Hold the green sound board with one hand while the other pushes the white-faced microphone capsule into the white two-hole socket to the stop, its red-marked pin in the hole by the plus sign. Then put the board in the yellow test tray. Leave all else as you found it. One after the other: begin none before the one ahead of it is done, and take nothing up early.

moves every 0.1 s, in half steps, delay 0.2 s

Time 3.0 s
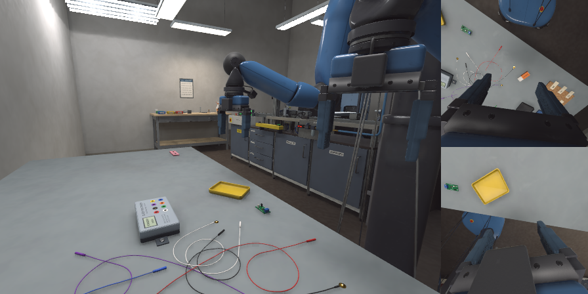C511 R512526430500600500427500568094e588493431 L551516322500600500573500432094e626478344

hold
E510497
E534489
E567479
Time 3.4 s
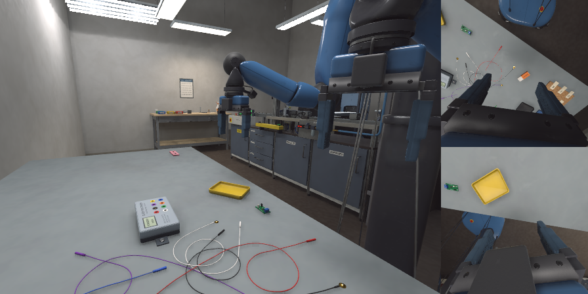C511 R512526430500600500427500568094e588493431 L551516322500600500573500432094e626478344

E597469
E616463
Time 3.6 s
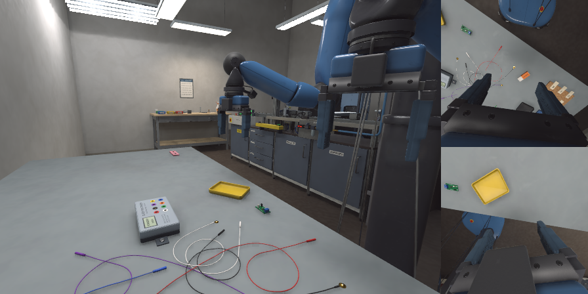C511 R512526430500600500427500568094e588493431 L551516322500600500573500432094e626478344

E618463
E603468
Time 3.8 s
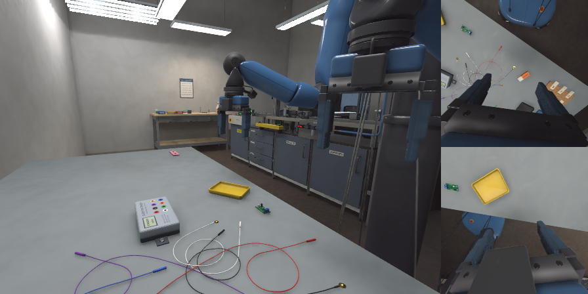C511 R512526430500600500427500568094e588493431 L551516322500600500573500432094e626478344

E572477
hold
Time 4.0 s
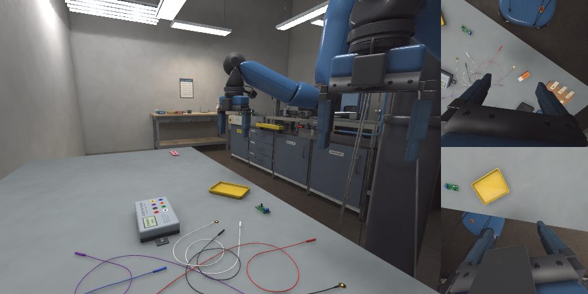C511 R512526430500600500427500568094e588493431 L551516322500600500573500432094e626478344

hold
hold
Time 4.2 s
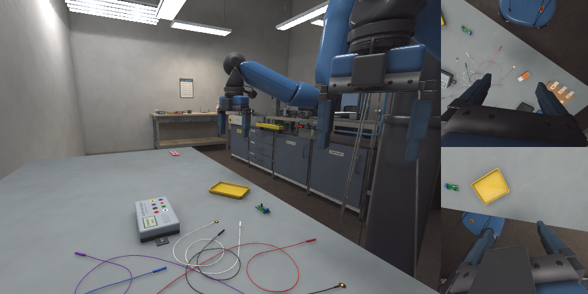C511 R512526430500600500427500568094e588493431 L551516322500600500573500432094e626478344

hold
hold
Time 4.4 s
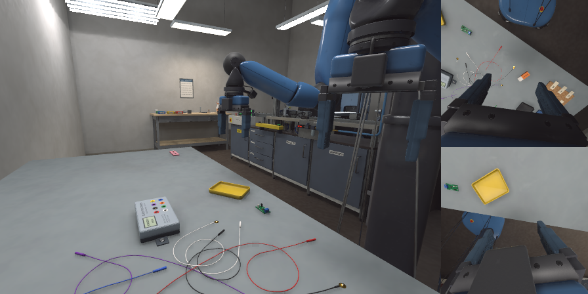C511 R512526430500600500427500568094e588493431 L551516322500600500573500432094e626478344

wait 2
B501498499
B502490495
B505480490
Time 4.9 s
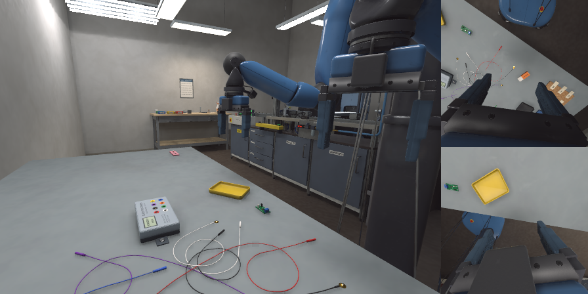C511 R512526430500600500427500568094e588493431 L551516322500600500573500432094e626478344

B507470484
B509461480
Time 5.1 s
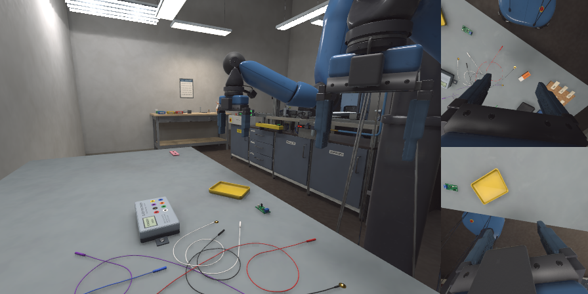C511 R511526432500600500427499568094e586493432 L550516323500600500573500431094e624478345

B511453476
B513447473
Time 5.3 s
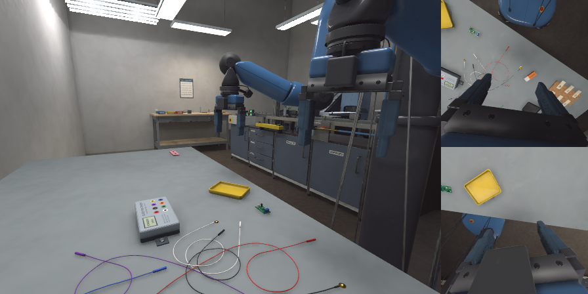C511 R505526440499600501429499571094e578493440 L540516331499600500570501429094e611478351

B513444471
B513442470
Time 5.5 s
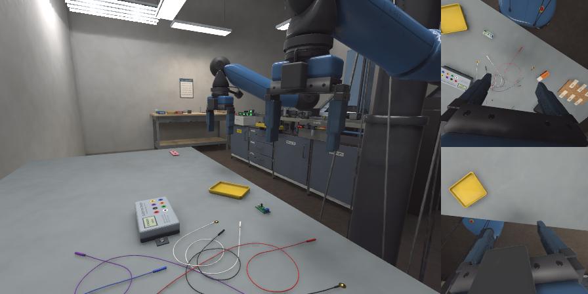C511 R498526449500600500431500573094e573493444 L530516338500600500568500427094e605478355

B513442470
B512444471
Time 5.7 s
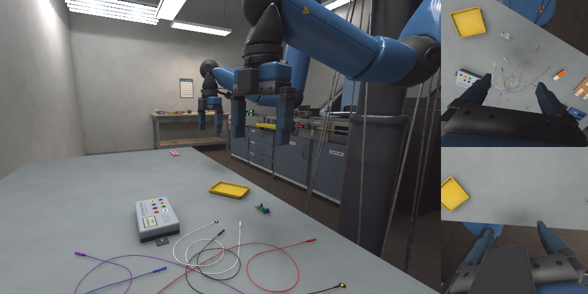C511 R488526462500600500435500576094e563493454 L515516351500600500565500424094e591478363

B512448472
B511453475
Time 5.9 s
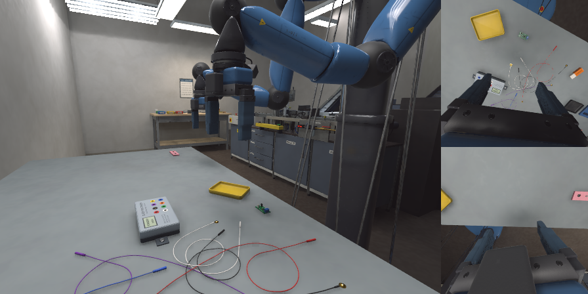C511 R479526476500600500438500579094e554493465 L501516363500600500561500421094e578478373

B509460480
B507470484
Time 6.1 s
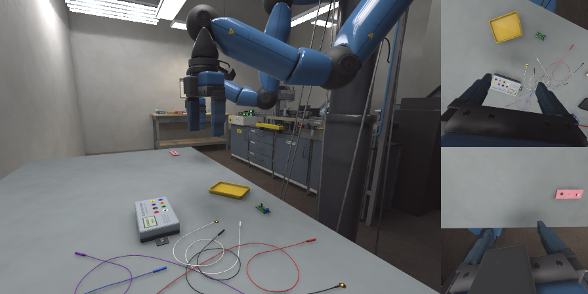C511 R471527490500600500442500581094e546493475 L488516377500600500558500418094e566478382

L507498495 B505480489
B503490494
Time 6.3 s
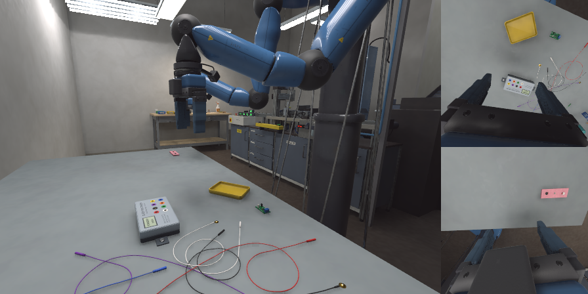C511 R465527501500600500445500583094e540493483 L479516387500600500555500417094e556478389

hold
hold
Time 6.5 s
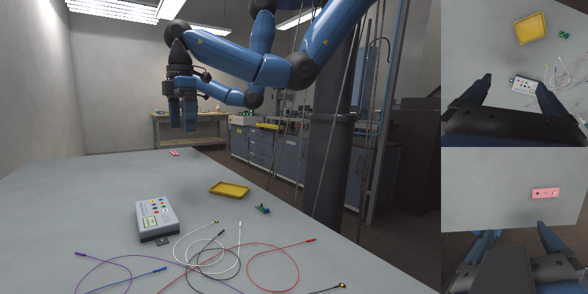C511 R463527507500600500446501584094e537493487 L474516393500600500553499416094e552478394

hold
hold
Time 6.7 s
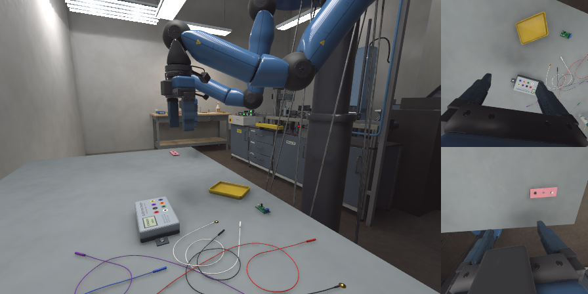C511 R463527508500600500446500584094e536493488 L473516393500600500553500415094e551478394

hold
hold
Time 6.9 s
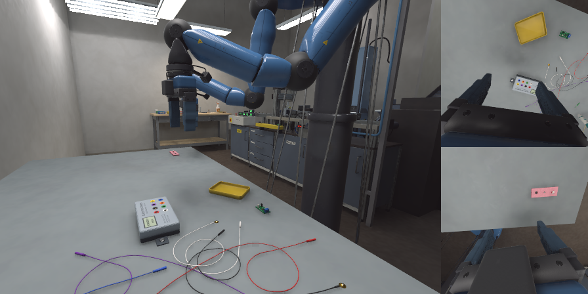C511 R464526507500600500446500584094e537493488 L474516392500600500553500415094e551478394

hold
hold
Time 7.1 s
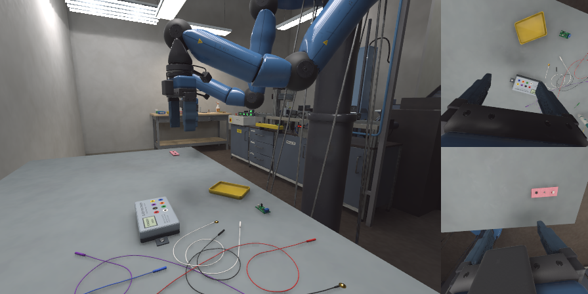C511 R463526507500600500446500584094e536493488 L474516393500600500553500415094e551478394

hold
R500500500500502500460 L504500498500498500460
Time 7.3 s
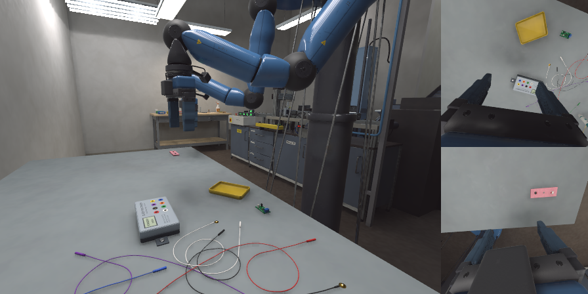C511 R463527507500600500446500584094e536493488 L473516393500600500553500415094e551478394

R495504506500508502460 L513508495500492500460
R489508511500518502460 L525518491502482498460
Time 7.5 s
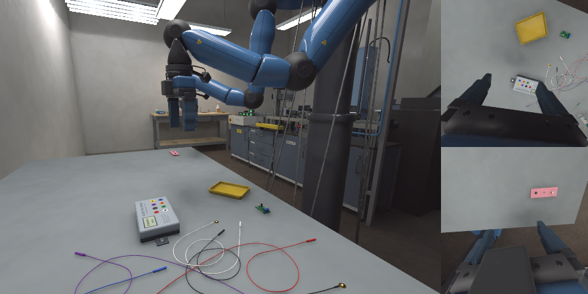C511 R463526507500600500446500584094e536493488 L474516393500600500553500415094e551478394

R482514518500532500460 L546530481505466494500
R475520525500544498460 L568542471507454493500
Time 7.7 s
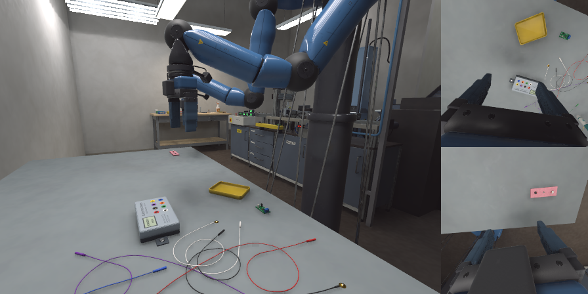C511 R463527507499600500449500586092e536493488 L475517392500600500556500417094e552479394

R471524527500552498460 L578548468511446491460
R467524529500556500473 L582550469517444490469
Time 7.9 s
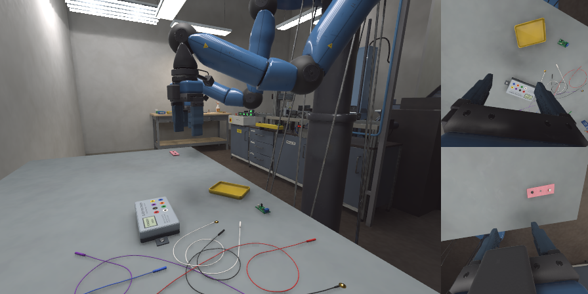C511 R461528509499600500459500591063e535493489 L480520390502600502566500424081e556481393

R466526533500558502500 L582552471524444486500
R466526535502560502500 L577550474530446487500
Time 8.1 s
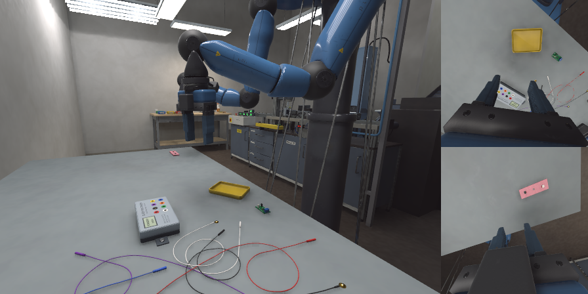C511 R457531513501600500478500598034e531492490 L488526387504600507580501440052e564485391

R466526533502560500500 L573546476533448490500
R466526533500558500500 L569544477537450492500
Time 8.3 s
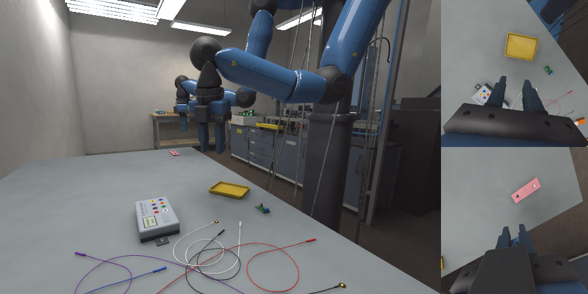C511 R453534516500600500501500600021e527492491 L498532383506598517591501459036e571488389

R466526533500558500500 L565540479541452494500
R466526531500558502500 L560538480544454499500
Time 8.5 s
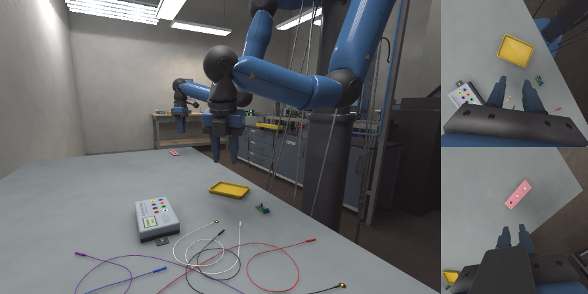C511 R450537520500600500524500597021e524491493 L506537380505595531598502479036e578490387

R466526533500558502500 L556536480546456503500
R466526533502558500500 L550532481546458507500
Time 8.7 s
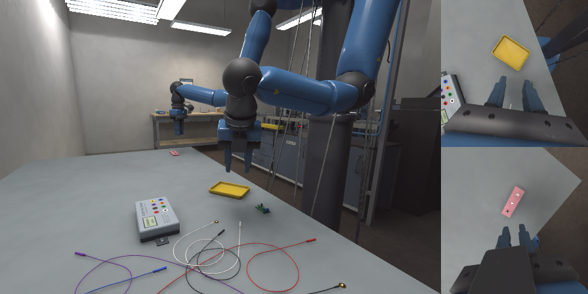C511 R446541523501600500545500589021e520489495 L513541378500589546600501498036e585491387

R469524529502554500500 L546528483545462511500
R473520527500548502500 L542524482541466513500
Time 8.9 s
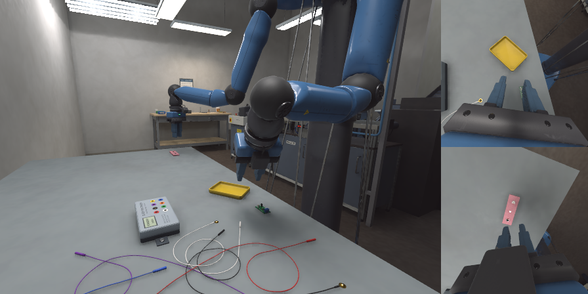C511 R442544527500600499564500576021e516488497 L520546376489579560599501516036e590492387

R480514520500536502500 L530516487529474509500
R487510513500524500500 L519510492519484506500
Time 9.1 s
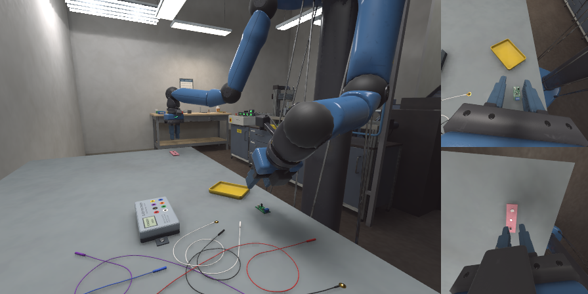C511 R438547530501600500579499561021e511486499 L525549374476566571595501531036e594493388

L510506497510492503500
R498500502 L502502498
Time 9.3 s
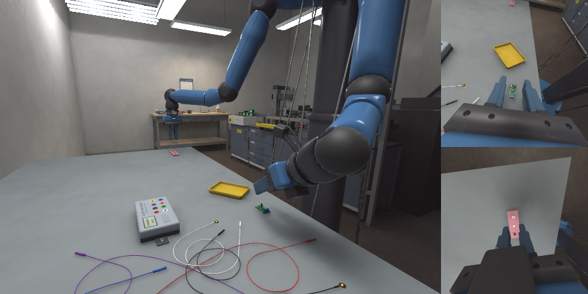C511 R435549533500600500589500547021e508484502 L529551372464554576591500542036e595493388

hold
hold
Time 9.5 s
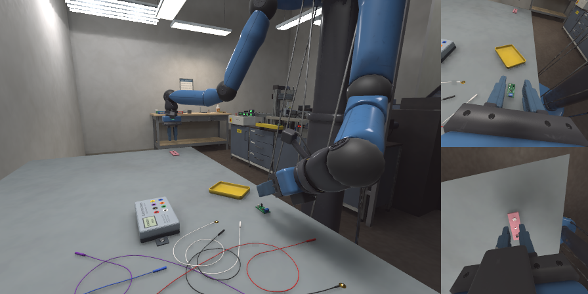C511 R435549534500600500590500544021e508484502 L530551372462552577590500545036e595493388

R502510498 L500510500
R502526496 L500522502
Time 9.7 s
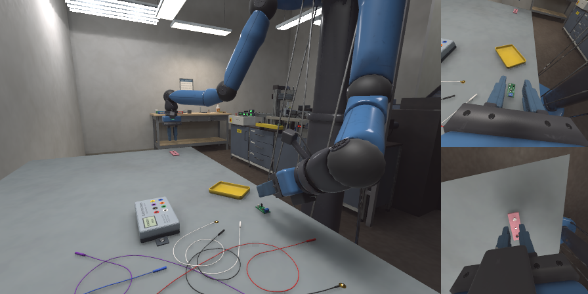C511 R435549534500600500590500544021e508484502 L530552372462552577590500545036e595493388

R503540494 L498532502500502500500
R505548494 L498536500
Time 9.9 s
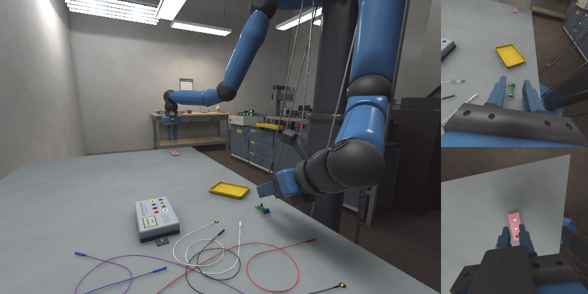C511 R435551533500600500590500544021e508484502 L530553372462552577590500544036e595493387

R505542494 L498532500
R502530496 L500524502
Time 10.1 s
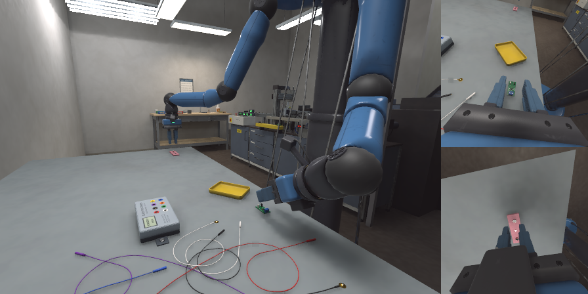C511 R435555533500600500590500544021e508484502 L529556372463552577590500544036e594492386

R502516500 L500512500
R502504500
